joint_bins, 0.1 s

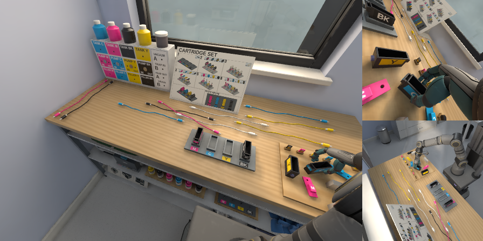R joints 21 17 -26 100 50 63 -96, 438 -214 52, 0 0 -100, 88 47 0, 37, tips 13 14 105, 20 64 105, 6 64 106. Torso joints 378. Base. Camera 15 187 552, 65 25 -72, 36 -93 0

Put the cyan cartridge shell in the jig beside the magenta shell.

128 128 128 128 128 128 128 118 128 128 128 128 128 128 128 128 128 128 128 128 128
